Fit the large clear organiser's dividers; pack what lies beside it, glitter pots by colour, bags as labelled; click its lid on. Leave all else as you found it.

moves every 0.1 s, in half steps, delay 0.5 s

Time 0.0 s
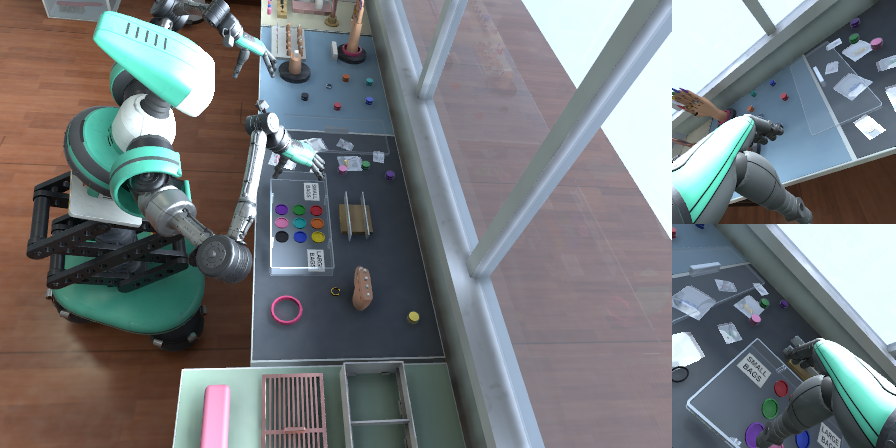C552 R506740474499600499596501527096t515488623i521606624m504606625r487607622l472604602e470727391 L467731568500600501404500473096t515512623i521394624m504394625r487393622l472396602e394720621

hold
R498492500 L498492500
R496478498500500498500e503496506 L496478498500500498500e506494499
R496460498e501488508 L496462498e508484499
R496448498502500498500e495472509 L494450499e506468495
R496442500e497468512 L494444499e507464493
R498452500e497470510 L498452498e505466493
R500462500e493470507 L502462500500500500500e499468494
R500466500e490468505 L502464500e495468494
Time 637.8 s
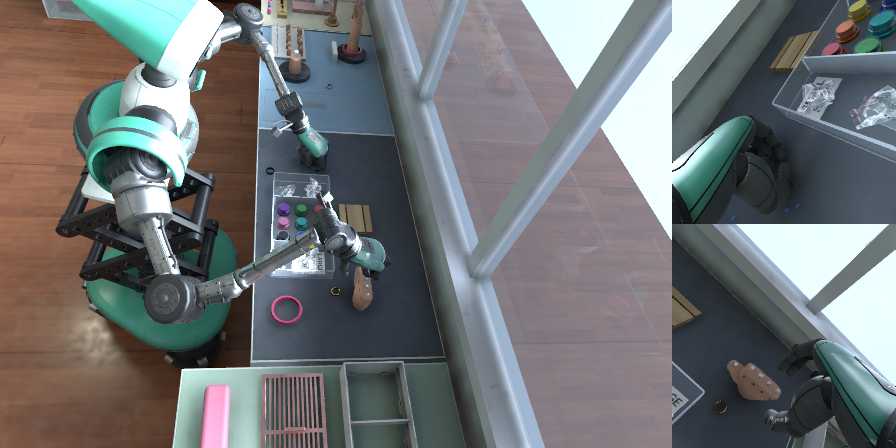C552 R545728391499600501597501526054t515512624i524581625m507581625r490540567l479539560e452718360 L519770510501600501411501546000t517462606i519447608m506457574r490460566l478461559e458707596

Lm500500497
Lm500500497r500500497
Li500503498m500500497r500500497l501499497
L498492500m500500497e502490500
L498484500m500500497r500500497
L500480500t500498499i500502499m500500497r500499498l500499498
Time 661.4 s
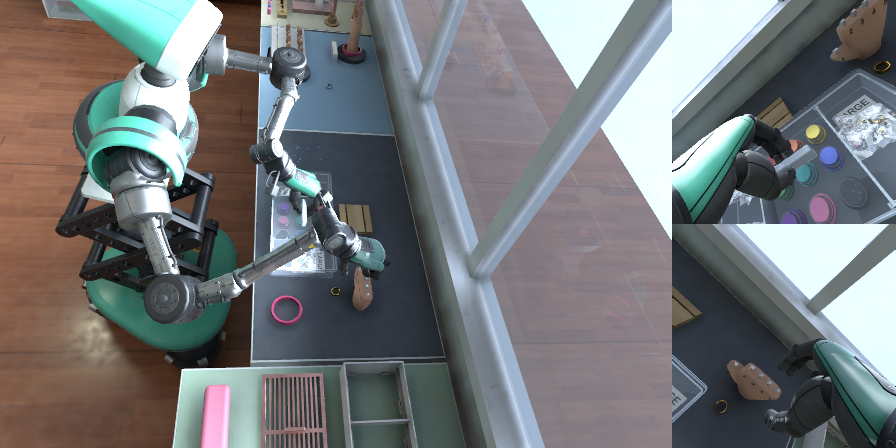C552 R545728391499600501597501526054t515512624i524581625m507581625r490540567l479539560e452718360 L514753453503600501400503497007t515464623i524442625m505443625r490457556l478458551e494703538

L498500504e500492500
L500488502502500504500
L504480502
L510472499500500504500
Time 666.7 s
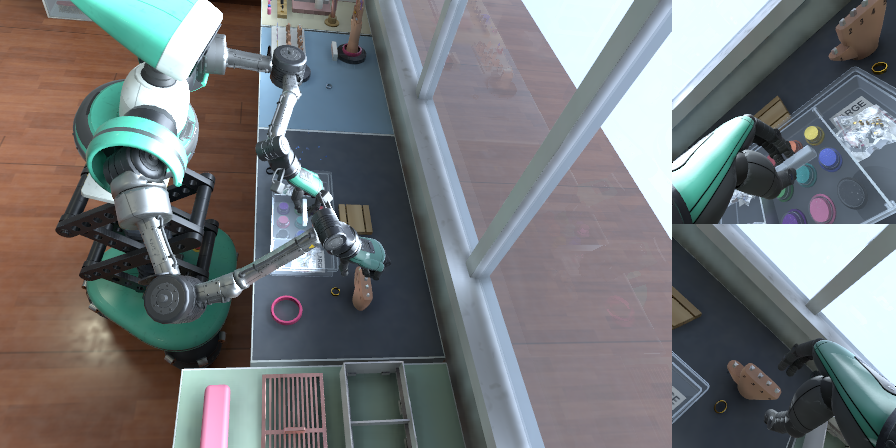C552 R545728391499600501597501526054t515512624i524581625m507581625r490540567l479539560e452718360 L515752453497600499400497498007t515465624i524442625m506443624r490457556l478458551e494702538

L496510502
L496512502502500498500
hold
hold
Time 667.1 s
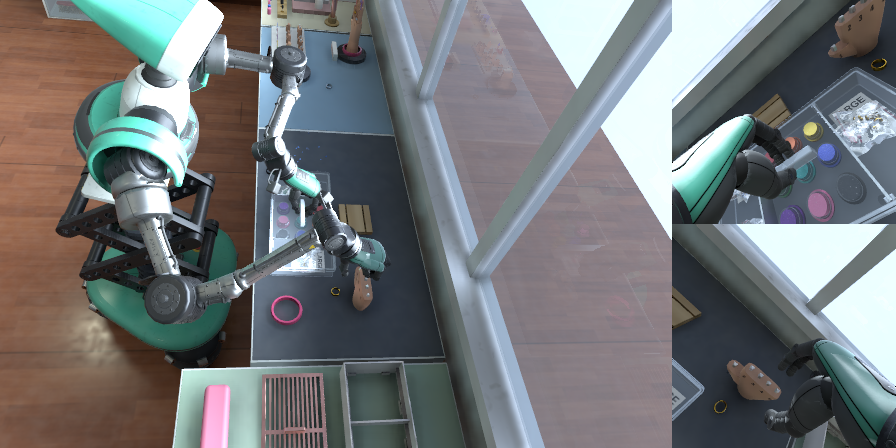C552 R545728391499600501597501526054t515512624i524581625m507581625r490540567l479539560e452718360 L513754454500600499400500498007t515465624i524442625m506443625r490457556l478458551e494703539

hold
hold
hold
hold
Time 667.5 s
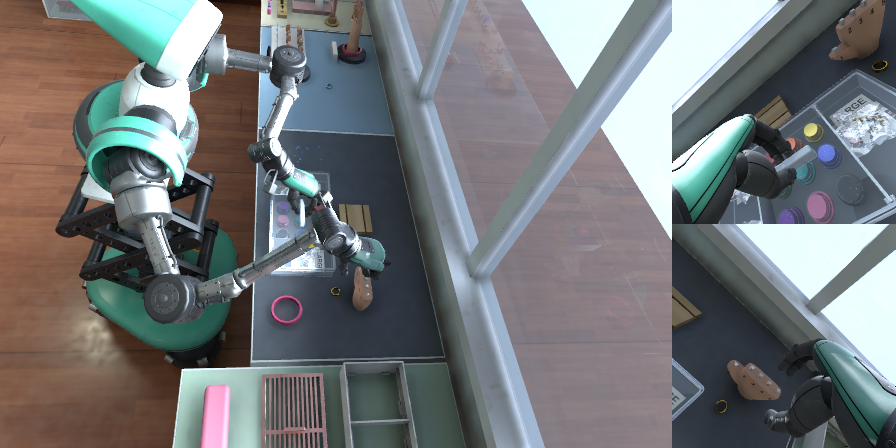C552 R545728391499600501597501526054t515512624i524581625m507581625r490540567l479539560e452718360 L513754454503600499400503498007t515465624i524442625m506443624r490457556l478458551e494703539

hold
L500518502
L500524502
L500530502t502485494i498507497m500507497
L500536502
hold
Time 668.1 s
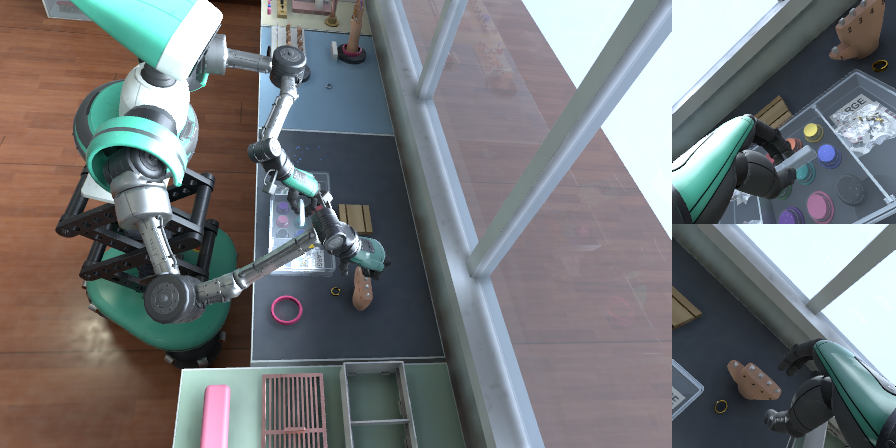C552 R545728391499600501597501526054t515512624i524581625m507581625r490540567l479539560e452718360 L513754454503600499400503498007t515465624i524442625m506443624r490457556l478458551e494703539

hold
hold
L500532502
L500536504
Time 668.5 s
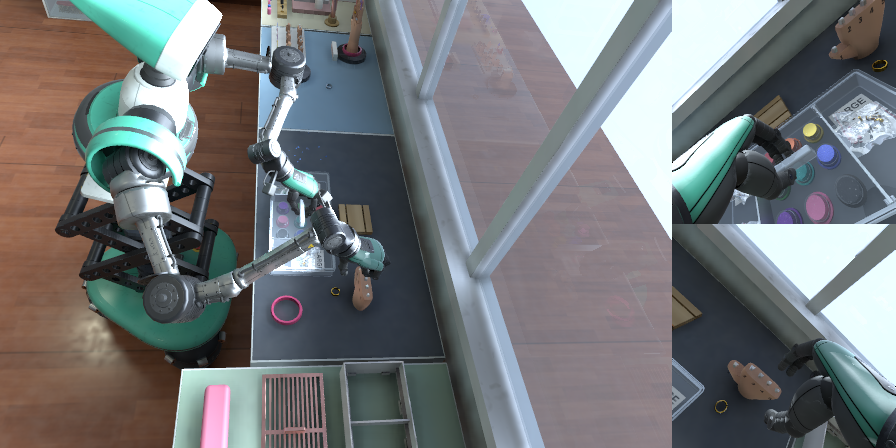C552 R545727391499600501597500526054t515512624i524581625m507581625r490540567l479539560e451718360 L513755454504600498400504498006t515465624i523443625m506444623r490457556l478458551e494703539

L500538504
R504504500500500500500
hold
R506502497
L500536502
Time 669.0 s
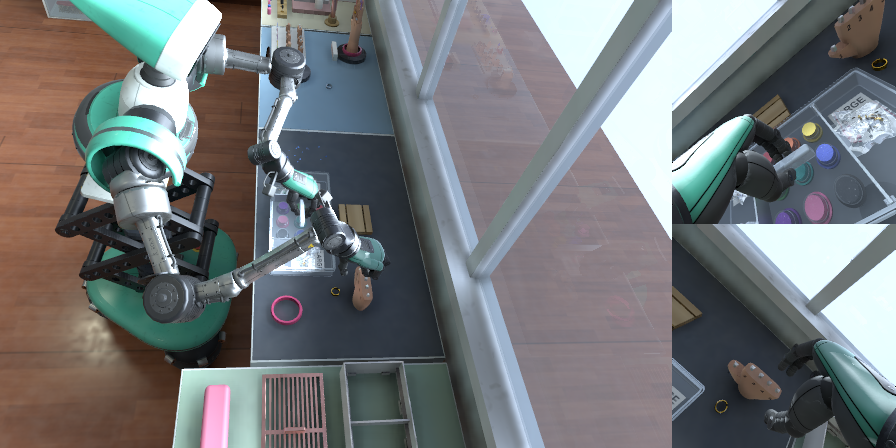C552 R544727391499600501597500526054t515512624i524581625m507581625r490540567l479539560e452718360 L513756454504600498400504498006t515465623i523443624m506444623r490457556l478458551e494704539

L500526502
L500516502
L498508502
L498498502
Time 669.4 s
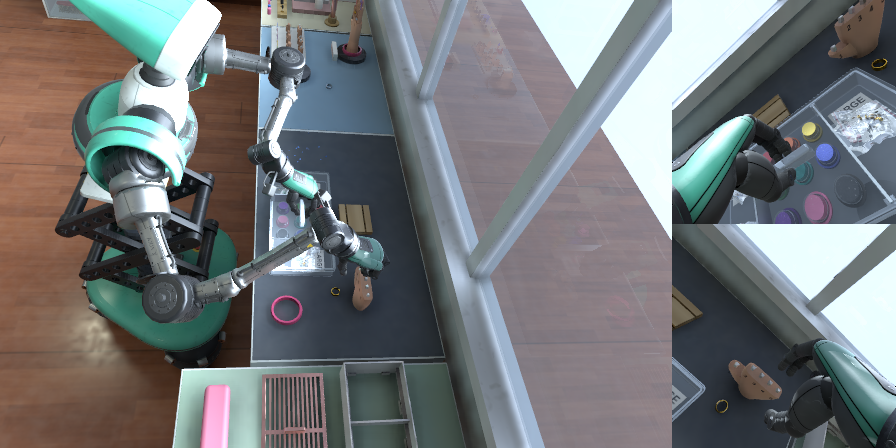C552 R544728391500600501597500526054t515512624i524581625m507581625r490540567l479539560e451718360 L513756454504600498400504498006t515465623i523443624m506444623r490457556l478458551e494704539

L498494502e500490500
L500490502
hold
L500492500
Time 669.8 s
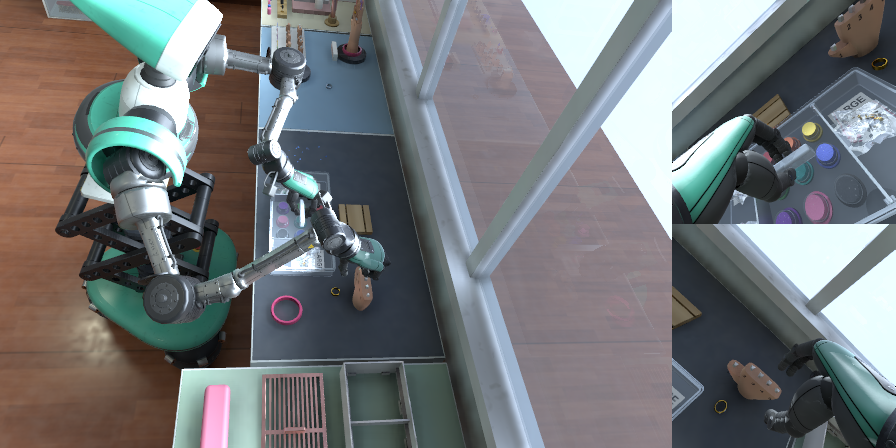C552 R545728391499600501597500526054t515512624i524581625m507581625r490540567l479539560e451718360 L513756454503600499400503498007t515465623i523443625m506444624r490457556l478458551e494704539

hold
hold
hold
hold
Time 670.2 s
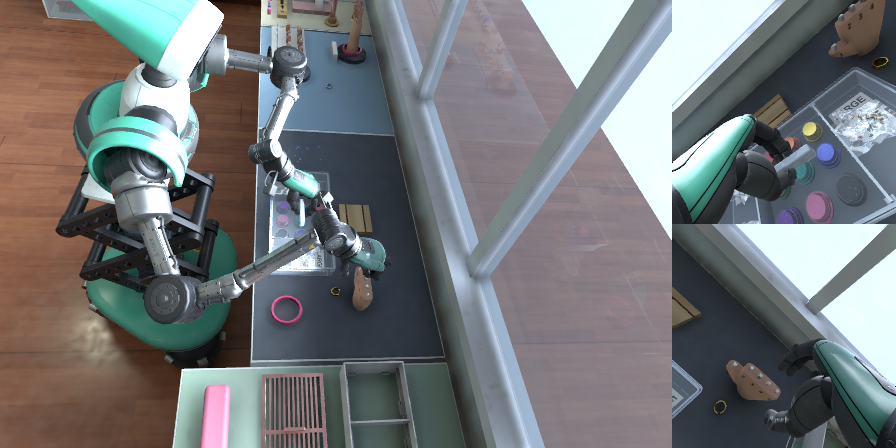C552 R545728391499600501597500526054t515512624i524581625m507581625r490540567l479539560e451718360 L513755454503600500400503498007t516465623i523442625m506443624r490457556l478458551e494703539

hold
L498502500
L498506500
hold
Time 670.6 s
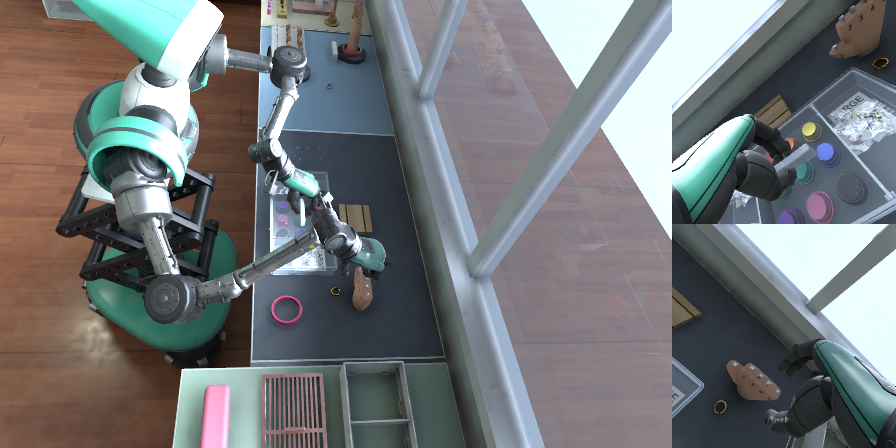C552 R545728391499600501597500526054t515512624i524581625m507581625r490540567l479539560e451718360 L513755454503600500400503498007t516465623i523442625m506443624r490457556l478458551e494703539

L500502500
hold
hold
hold
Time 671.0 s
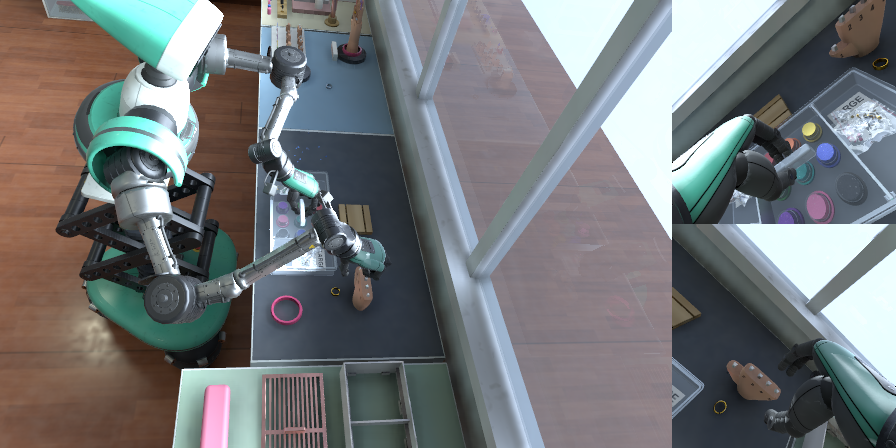C552 R545728391499600501597500526054t515512624i524581625m507581625r490540567l479539560e451718360 L513755454503600499400503498007t516465623i523442625m506443624r490457556l478458551e494703539

hold
Lt500490497i499505498m500505498
L500500500t500498500i500501500m500501500
Lt500501500i500499500m500499500
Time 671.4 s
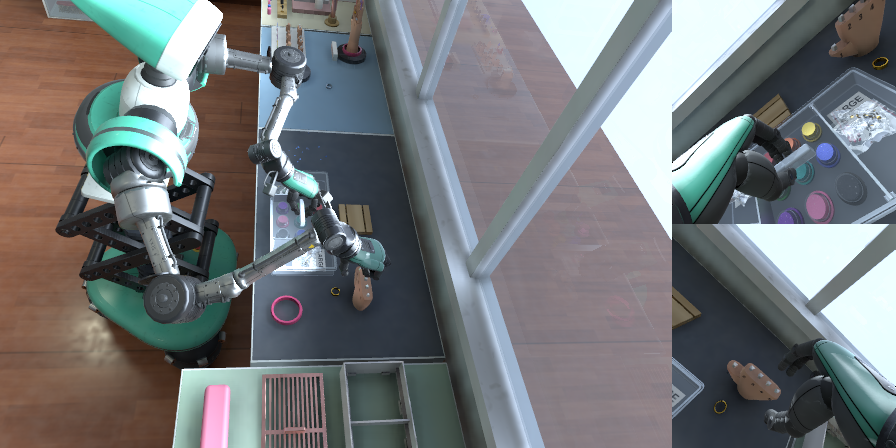C552 R545728391499600501597500526054t515512624i524581625m507581625r490540567l479539560e451718360 L513755454503600499400503498007t516465623i523442625m506444624r490457556l478458551e494703539

Lt500501500i500498500m500498500
Lt500502500i500498500m500498500
Lt500502500i500497500m500497500
Lt500507500i500493500m500492500r500501502l500501501
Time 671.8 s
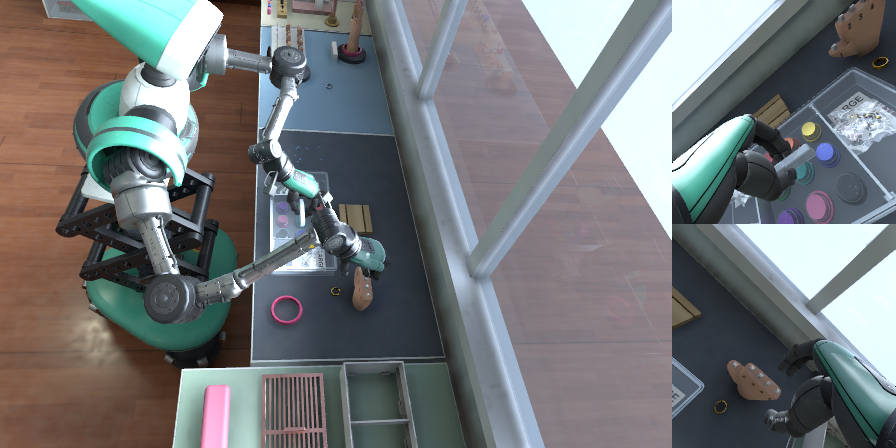C552 R545728391499600501597500526054t515512624i524581625m507581625r490540567l479539560e451718360 L513755454503600499400503498008t515466624i523442625m506443624r490457556l478458551e494703539

Lt500508500i500492500m500490500r500503503l501503503
Lt500506500i500493500r500501505l501502505
Lm500496501r500501503l500501503
L498496500m500498501r500500502l500500502
L498482500r500499504l500500502
L498464504i501499500r500500504
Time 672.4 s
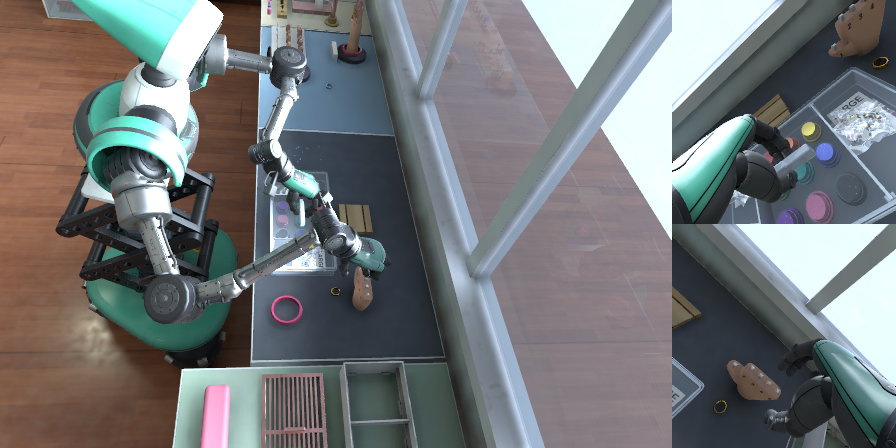C552 R545728391499600501597500526054t515512624i524581625m507581625r490540567l479539560e451718360 L513755454503600499400503498016t515469624i523438625m506439624r490457556l478458551e494703539

L506458520
L512460543500504500500l501500502
L521466570500506502500r500501501e487478578
L527472592500506502500r500501501e477478599
